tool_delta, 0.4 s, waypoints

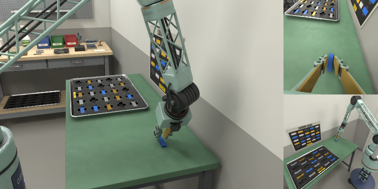R 96 604 952, -14 82 56, 97 0 24, 28. Base. Camera 651, 0 39 92, 100 0 0

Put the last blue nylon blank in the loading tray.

R492501513500500500501 B500500500
